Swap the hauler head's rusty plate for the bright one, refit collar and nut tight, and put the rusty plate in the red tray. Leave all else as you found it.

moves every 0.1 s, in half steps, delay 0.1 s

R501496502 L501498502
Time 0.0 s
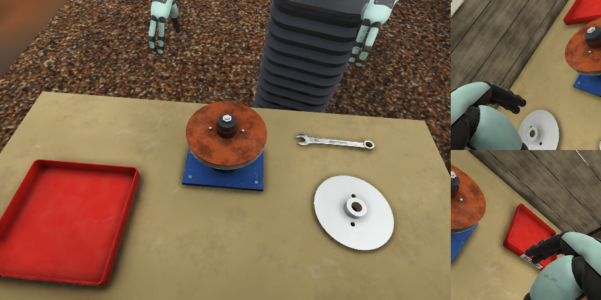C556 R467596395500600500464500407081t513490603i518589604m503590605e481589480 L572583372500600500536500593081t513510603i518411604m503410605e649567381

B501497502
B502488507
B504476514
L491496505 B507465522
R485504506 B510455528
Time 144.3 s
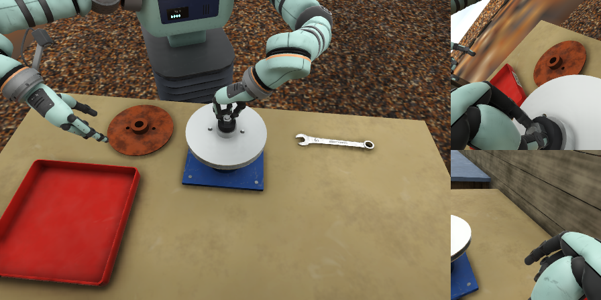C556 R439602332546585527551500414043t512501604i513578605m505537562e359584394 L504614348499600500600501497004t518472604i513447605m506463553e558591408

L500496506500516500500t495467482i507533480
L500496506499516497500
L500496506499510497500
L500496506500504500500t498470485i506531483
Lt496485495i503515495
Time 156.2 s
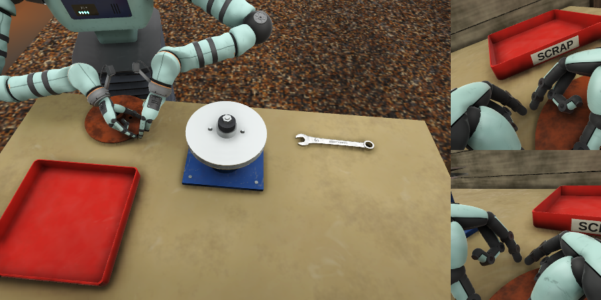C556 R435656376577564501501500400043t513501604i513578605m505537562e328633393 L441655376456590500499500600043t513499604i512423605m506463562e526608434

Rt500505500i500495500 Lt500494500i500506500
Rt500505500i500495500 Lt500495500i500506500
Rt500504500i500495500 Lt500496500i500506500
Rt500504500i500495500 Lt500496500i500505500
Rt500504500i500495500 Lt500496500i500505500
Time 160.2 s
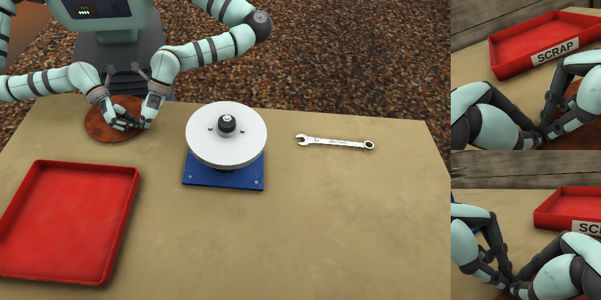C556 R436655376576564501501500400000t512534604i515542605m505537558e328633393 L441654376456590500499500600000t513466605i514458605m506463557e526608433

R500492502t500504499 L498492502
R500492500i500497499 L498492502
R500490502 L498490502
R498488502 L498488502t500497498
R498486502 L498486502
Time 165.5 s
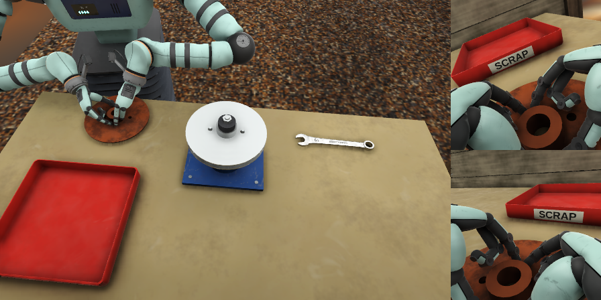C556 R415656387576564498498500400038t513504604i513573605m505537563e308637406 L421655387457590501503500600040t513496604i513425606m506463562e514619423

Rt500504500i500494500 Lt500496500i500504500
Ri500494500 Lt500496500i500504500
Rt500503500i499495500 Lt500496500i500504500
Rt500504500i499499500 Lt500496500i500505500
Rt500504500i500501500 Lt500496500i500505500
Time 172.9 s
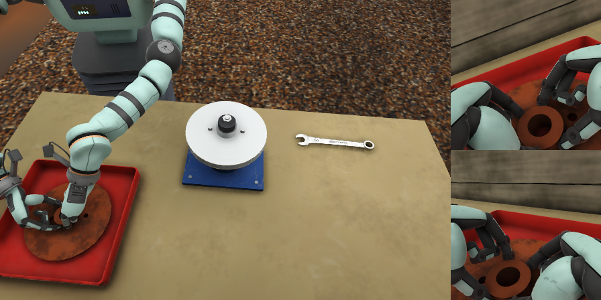C556 R404654304576565509509503400021t511516604i512563605m505538553e326611382 L411654305457590499491497600022t511484604i512437605m506462552e463607395

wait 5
R507494507 L495496507
R505494507t507529491i505471491 L497496508t507471491i505529491
Rt502510498i501490498 L499496506t502489498i501510498
R503494505t500499500i499500500 L501496506t499500500i499500500
Ri499501500 Lt499501500i499499500
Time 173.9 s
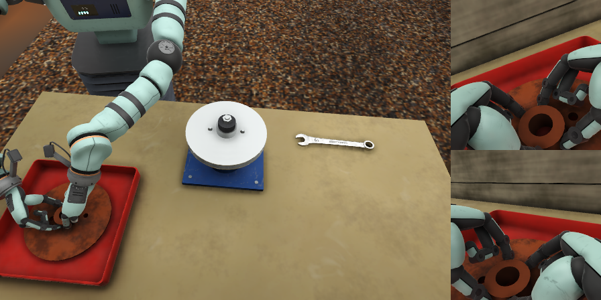C556 R404654304576565509510503401023t511515604i512564605m505538553e326611382 L411654305457590499491497600024t511485604i512436605m506462552e463607395

Rt500499500i500501500 Lt500501500i500498500
Rt500499500i500502500 Lt500502500i500498500
R499494504t501494500i500505500m500500501 L503494505t500506499i500495500m500500501
R497482504t502488500i501512500m500499504 L505482505t501512499i501489500m500501505
R494464503t502486500i501514500m500498506 L507464507t501513500i501486500
R489440507t501491500i501509500m500499506 L513440510t501509500i501491500m500500505
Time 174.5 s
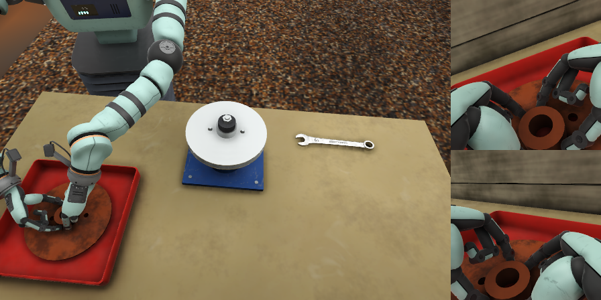C556 R404652304576564510510503401036t512507604i512573605m505537555e324609382 L411652305456590499491497600036t511494604i512427605m506463555e466606394

R482420512i501502500m500500505e470450496 L518422515t501504500i501498500m500500505e535466495
R477414521m500500504 L521414525t501500500e547462498
R471412532t500501500 L521414535m500501504e552466501
R468416540i500499500 L522416543
R467422546 L523420550
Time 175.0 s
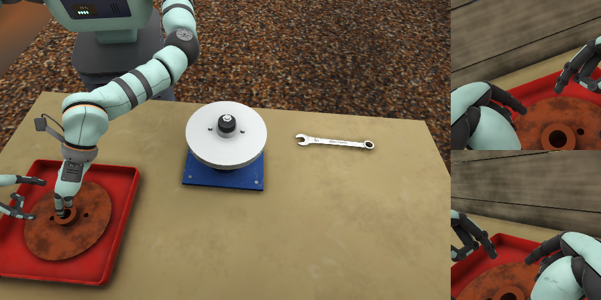C556 R397632309576565509509503400044t512500604i513578605m505536562e311594384 L416632311457590498491497600044t513499604i513422605m506463562e480597395

R467422548 L523420554
R469424546 L523424552
R474438539 L518438543
R482454530 L514454530
R490476517 L508474515
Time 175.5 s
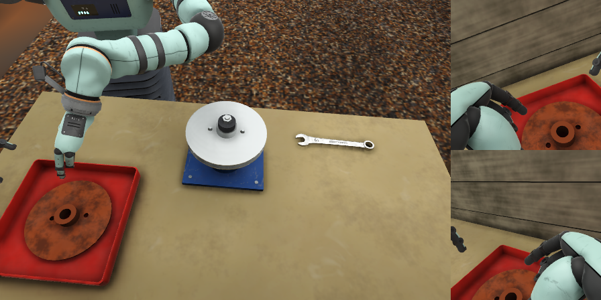C556 R390615319576565509509503400043t512501604i513578605m505536562e300584390 L421614322457590498491498600044t513499604i513422605m506464562e491590398

R497490506 L503490506
hold
hold
hold
hold
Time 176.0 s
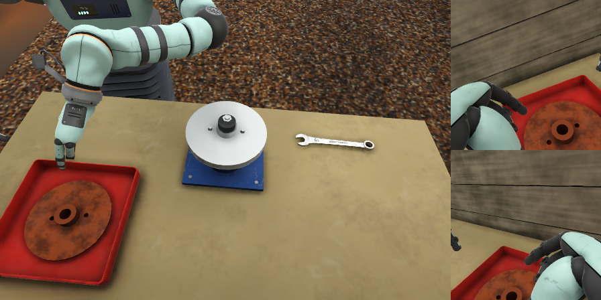C556 R388612321576564510510503401043t512501604i513578605m505536562e299582392 L422612324456590499491497600044t513499604i513422605m506464562e493588398

hold
R504496503 L502496502
hold
hold
L501496504
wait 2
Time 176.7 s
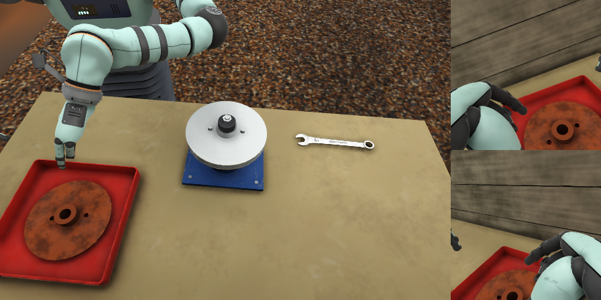C556 R388612321576564510510503401043t512501604i513578605m505536562e299582391 L422611324456590499491497600044t513499604i513422605m506464562e493588398

L502496502
hold
hold
hold
hold
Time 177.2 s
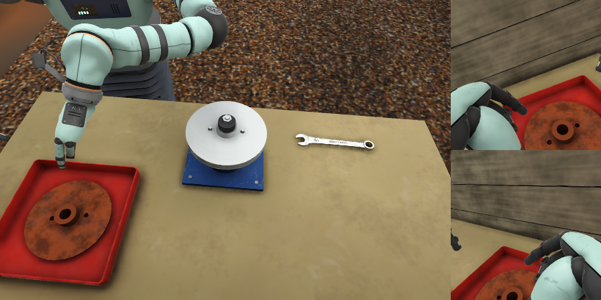C556 R388612321576564510510503401043t512501604i513578605m505536562e299582391 L422611324456590499491497600044t513499604i513422605m506464562e493588398

hold
hold
hold
hold
hold
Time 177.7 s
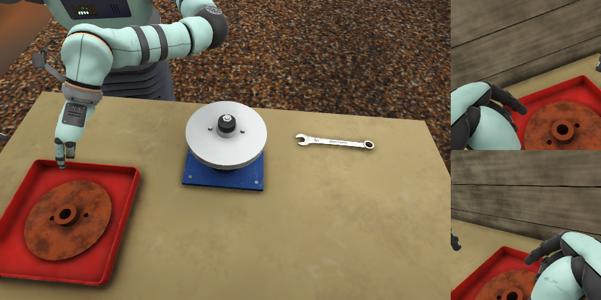C556 R388612321576564510510503401043t512501604i513578605m505536562e299582391 L422611324456590499491497600044t513499604i513422605m506464562e493588398

done
